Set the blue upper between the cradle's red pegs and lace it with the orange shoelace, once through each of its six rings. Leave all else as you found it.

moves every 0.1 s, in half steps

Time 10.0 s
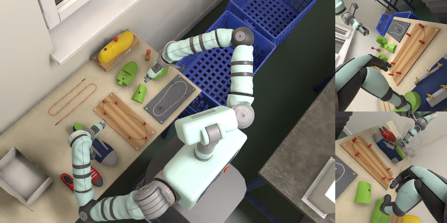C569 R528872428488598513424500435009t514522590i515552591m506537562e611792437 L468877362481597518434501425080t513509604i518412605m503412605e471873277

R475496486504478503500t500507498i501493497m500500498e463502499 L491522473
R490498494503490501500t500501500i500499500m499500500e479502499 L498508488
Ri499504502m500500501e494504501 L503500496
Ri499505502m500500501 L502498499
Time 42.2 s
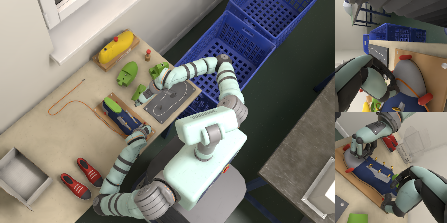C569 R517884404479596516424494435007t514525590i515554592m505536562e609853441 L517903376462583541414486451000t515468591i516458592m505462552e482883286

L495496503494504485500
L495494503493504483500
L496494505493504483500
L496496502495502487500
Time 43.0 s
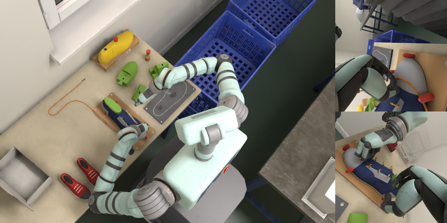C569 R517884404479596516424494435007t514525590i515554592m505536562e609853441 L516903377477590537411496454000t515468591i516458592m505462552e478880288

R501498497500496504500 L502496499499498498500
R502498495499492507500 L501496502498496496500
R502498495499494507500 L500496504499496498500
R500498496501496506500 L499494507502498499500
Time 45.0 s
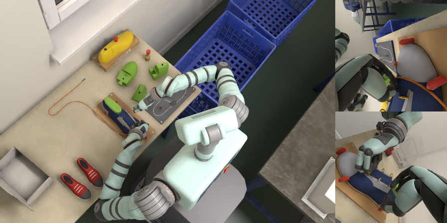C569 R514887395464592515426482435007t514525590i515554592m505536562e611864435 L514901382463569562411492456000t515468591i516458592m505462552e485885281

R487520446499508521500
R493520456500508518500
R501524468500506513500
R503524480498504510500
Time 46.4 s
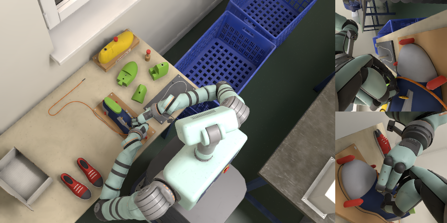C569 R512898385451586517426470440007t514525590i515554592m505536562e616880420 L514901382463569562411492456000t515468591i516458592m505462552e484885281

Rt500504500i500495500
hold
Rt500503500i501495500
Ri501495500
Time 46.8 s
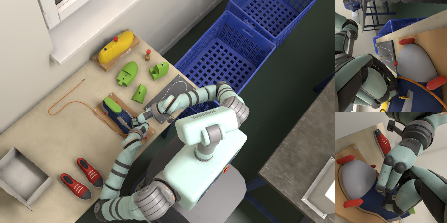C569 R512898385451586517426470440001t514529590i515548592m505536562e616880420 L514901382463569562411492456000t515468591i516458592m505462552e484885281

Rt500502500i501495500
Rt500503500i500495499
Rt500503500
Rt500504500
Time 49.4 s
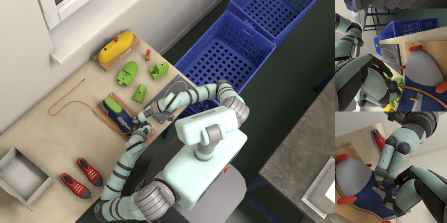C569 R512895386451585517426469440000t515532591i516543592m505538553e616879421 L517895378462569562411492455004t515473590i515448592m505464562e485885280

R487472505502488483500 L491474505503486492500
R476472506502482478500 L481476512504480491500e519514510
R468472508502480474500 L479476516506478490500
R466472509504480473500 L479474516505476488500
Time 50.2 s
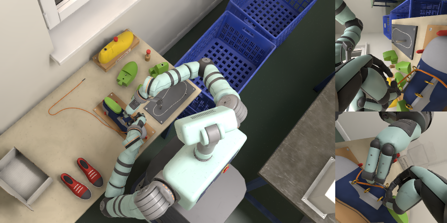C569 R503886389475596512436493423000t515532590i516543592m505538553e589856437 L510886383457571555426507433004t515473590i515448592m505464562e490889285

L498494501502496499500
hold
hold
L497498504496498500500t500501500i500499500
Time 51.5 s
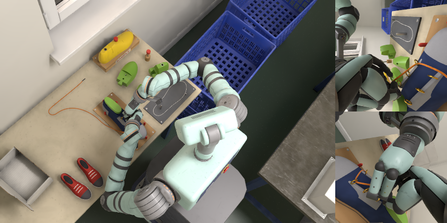C569 R502885389476596512437494423000t515532590i516543592m505538553e588856438 L506887388455576547432505427006t515474590i515447592m505464562e490888291

Lt500495500i500505500
Li500505500
Li500505500
Lt500498500i501505500
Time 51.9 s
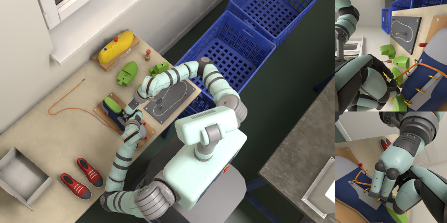C569 R502885389476596512437494423000t515532590i516543592m505538553e588856438 L506887388455576547432505427000t515469590i515453592m506464562e490888290

Lt500498500i501505499
Lt500497500
Lt500496500i500504499
Lt500496500i500504499
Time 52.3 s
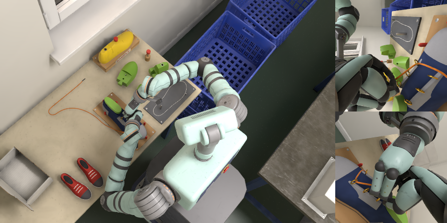C569 R502885389476596512437494423000t515532591i516543592m505538553e588856438 L506887388455576547432505427000t515467591i516457592m506464562e490888290

Lt500496500
Lt501497498i501503498
Lt501493495i501507495m500500498
Lt501491494i502508494m500500497
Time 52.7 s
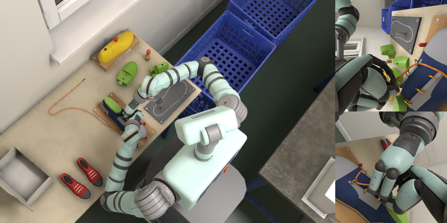C569 R502885389476596512437494423000t515532591i516543592m505538553e588856438 L506887388455576547432505427000t515467591i517457592m506464562e490888290

hold
Lt500492495m500500497
Lt502492495m500500497
Lt502491495i502509494
Ri503487490m500500499 Lm500500497
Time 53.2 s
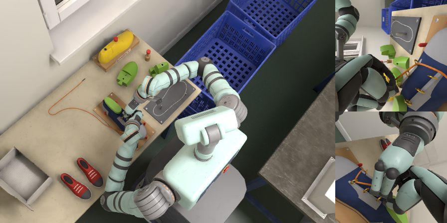C569 R502885389476596512437494423000t514532590i516543592m505538553e588856438 L506887388455576547432505427000t514467591i516457592m506463557e490888290

Rt501507496i501493496
Rt500499500i500499500m500500501 Lt502490495m500500498
Ri500501500m500500501 Li502510493m500500498
Rt500498500i499502500 Lt502489494m500499498
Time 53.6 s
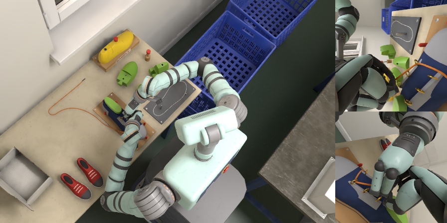C569 R502885389476596512437494423000t514531590i517543592m505538554e588856438 L506887388455576547432505427000t514467591i516457592m506463554e490888290

Rt500497500i499503500 Li502511492
Rt500495500i499507500m500500502 Lt502492496i502508495m500499499
Rt500492500i499510500m500499504
Rt500495501m500499506
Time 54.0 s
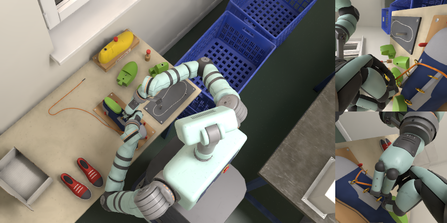C569 R502885389476596512437494423004t514526590i515550592m505537556e588856438 L506887388455576547432505427000t513467591i516457592m506462553e490888290

Rt500499500m500499506
hold
hold
Rm500500501
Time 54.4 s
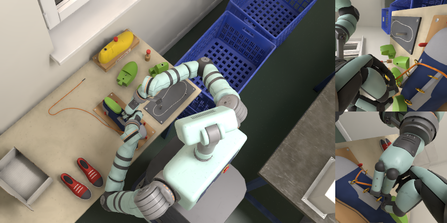C569 R502885389476596512437494423007t514525590i515554592m505536561e588856438 L506887388455576547432505427000t513467591i516457592m506462553e490888290

R502496499
R500492500
R497486504500498500500 L503498496500496500500
R493480508502498499500 L504500491500492496500
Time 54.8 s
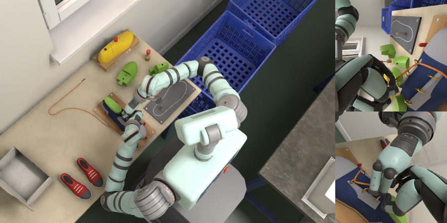C569 R502884390477596512437494422007t514525590i515554592m505536562e588855438 L506887388455576547432505427000t513467591i516457592m506462553e491888290

R490480519506496495500 L508504485502484490500
R486488530512490489500 L510506481502476487500
R484494538517486485500 L512508476502474486500
R484498542518486482500 L511512474503472485500
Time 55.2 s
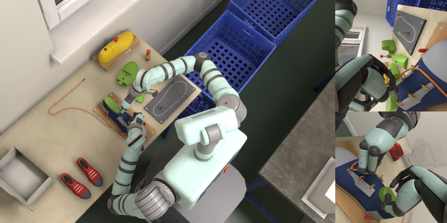C569 R499882397483597518443505418007t514525590i515554592m505536562e582848440 L508889384455579541446512417000t513467591i516457592m506462553e499893287

R488498538517488485500 L511516474503472485500
R493498531514490488500 L511520474502474486500
R497498520509492491500 L507520478501478488500
R502498508 L504518487503486492500
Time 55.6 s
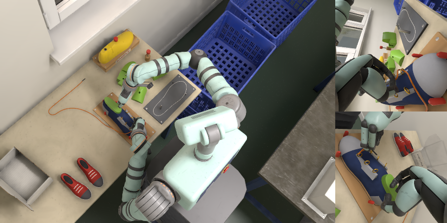C569 R497882404491596527451519415007t514525590i515554592m505536562e577842440 L510894378457584533465518408000t513467591i516457592m506462553e510897281

R501496502502500499500 L501516493503492496500
L497510499
R501498497 L498504501
hold
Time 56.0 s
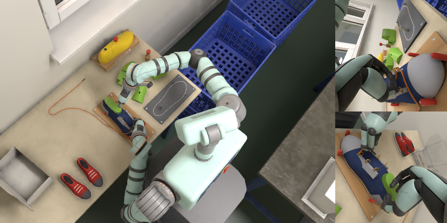C569 R497882405491596527451520415007t514525590i515554592m505536562e577842440 L509897378457584532469520407000t513467591i516457592m506462553e512897278

hold
hold
hold
hold
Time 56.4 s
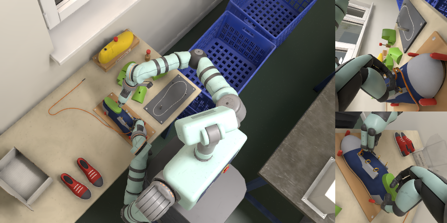C569 R497882404491596527451520415007t514525590i515554592m505536562e577842440 L509897378457584532468520407000t513467591i516457592m506462553e512897278

hold
hold
hold
hold
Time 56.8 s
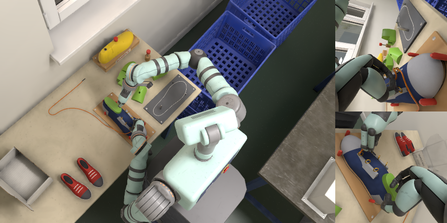C569 R497882404491596527451520415007t514525590i515554592m505536562e577842440 L509897378457584533468520407000t513467591i516457592m506462553e512897278

hold
L499496498499498494500
L496496497497494486500
L496496497498492479500
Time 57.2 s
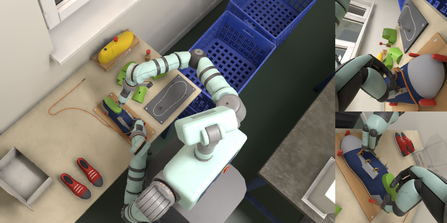C569 R497882404491596527451520415007t514525590i515554592m505536562e577842440 L509897378461587531472520406000t513467591i516457592m506462553e513897279

L495498496499492476500
L494498497499490476500e497498504
L494496497499490476500e483496502
L495496496498492479500
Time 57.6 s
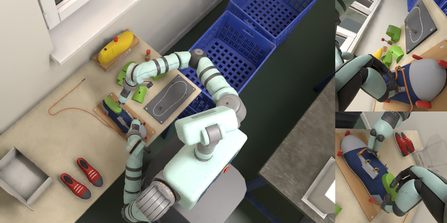C569 R497882404491596527451520415007t514525590i515554592m505536562e577842440 L508897377476593528482524404000t513467591i516457592m506462553e512897280

L495498496499494485500
L499498498500496491500
L502496499
hold
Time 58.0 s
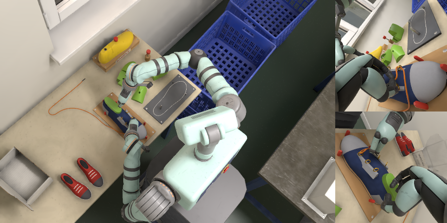C569 R497882404491596527451520415007t514525590i515554592m505536562e577842440 L508897377483595526487524404000t513467591i516457592m506462553e512897280

hold
hold
hold
R502496499497498506500 L499498498500502504500
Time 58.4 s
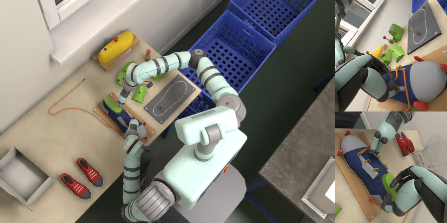C569 R497882404490596527451519415007t514525590i515554592m505536562e577842440 L508897377482595526487524404000t513467591i516457592m506462553e512897280

R504496498492496511500 L495498498501502506500
R504498498490496512500 L494498501503502505500
R502498499490498512500 L492498502505500509500
R502496499495498507500 L493500504507500517500
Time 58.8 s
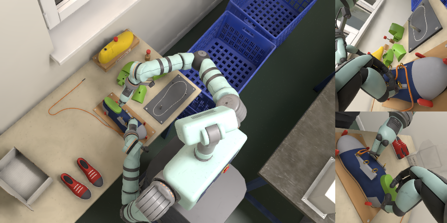C569 R497882404482596520452509413007t514525590i515554592m505536562e582846440 L506897377476593529485526405000t513467591i516457592m506462553e511897279

L495502503510500524500
R501498497 L496500502513502529500
L496500502514504531500
L496500502512506532500
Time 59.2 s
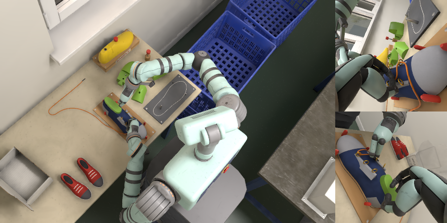C569 R497882404481596520452509412007t514525590i515554592m505536562e582846440 L504897379457582538476530408000t513467591i516457592m506462553e511896275

L499498503510506533500
L497498504510504533500
L495498503509504531500
L496498500508504525500
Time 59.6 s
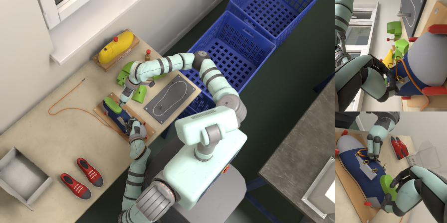C569 R497882404481596520452509412007t514525590i515554592m505536562e582846440 L503897380442568544467530410000t513467591i516457592m506462553e509895271

L497498499505502518500
L500498500503502510500
hold
hold
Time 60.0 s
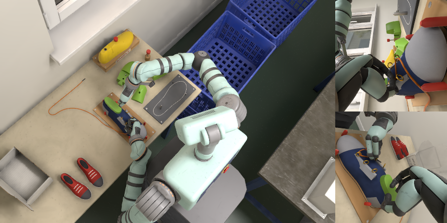C569 R497882404481596520452509412007t514525590i515554592m505536562e582846440 L502897380437562547463529412000t513467591i516457592m506462553e509895270

hold
R501500484501498502500
R501504468501496502500
R505510453504494503500
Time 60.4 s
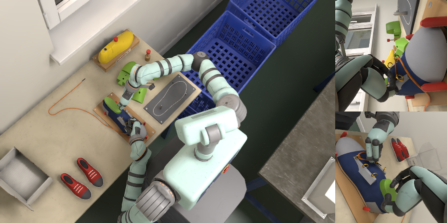C569 R497883400480596520454509412007t514525590i515554592m505536562e581847439 L502897380437562547463529412000t513467591i516457592m506462553e509895270

R504512439505492502500
R503512433504490503500
R502514436504490503500e478524480
R507516444504492503500
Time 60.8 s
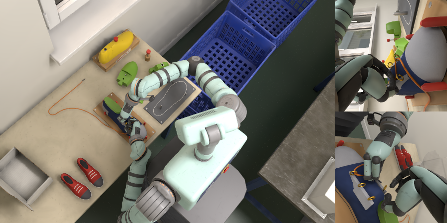C569 R498887386477595522460511409007t514525590i515554592m505536562e576851436 L502897380437562547463529412000t513467591i516457592m506462553e509895270

R509520457504494503500
R508522473503494501500
R508524489
R504520498
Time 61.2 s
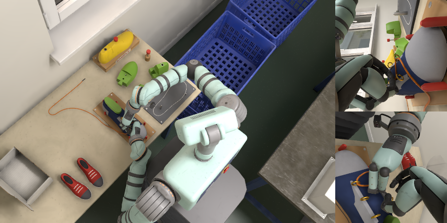C569 R499892381476594523463513408007t514525590i515554592m505536562e576855433 L502897380437562547463529412000t513467591i516457592m506462553e509895270

R500516500
R500512500
R500508500
hold
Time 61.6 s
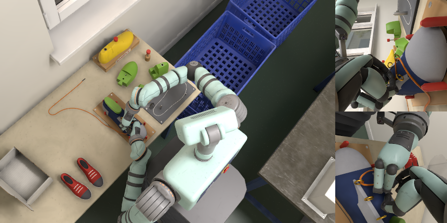C569 R499895381476594522463513408007t514525590i515554592m505536562e576857432 L502897380437562547463529412000t513467591i516457592m506462553e509895270

R502498499501500502500
hold
hold
Rt501501500i500497499
Rt500504500i500494499
